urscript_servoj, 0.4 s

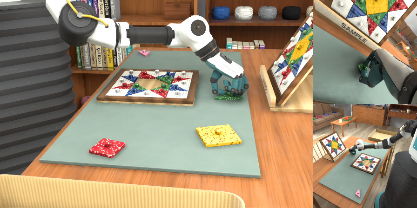R joints 13 35 69 10 -54 42, 466 -572 14, 0 0 -100, 70 -71 0, 11, tips 17 29 107, 18 65 108, 6 43 74, -10 40 66, -21 39 59. Torso joints 361. Base. Camera -206 -1314 414, 46 80 -39, 86 -51 -3
servoj([0.2317, 0.6072, 1.1997, 0.1704, -0.9456, 0.7406])
rq_move(227)
set_thumb([0.017, 0.029, 0.107])
set_index([0.018, 0.065, 0.108])
set_middle([0.006, 0.043, 0.074])
set_ring([-0.010, 0.040, 0.066])
set_little([-0.021, 0.039, 0.059])
set_torso([0.361])
set_base([0.000, 0.000, 0.0000])

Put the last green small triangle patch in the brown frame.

servoj([0.2315, 0.6066, 1.1986, 0.1698, -0.9454, 0.7406])
rq_move(249)
set_thumb([0.017, 0.032, 0.107])
set_index([0.018, 0.057, 0.108])
set_base([0.000, 0.000, -0.0002])
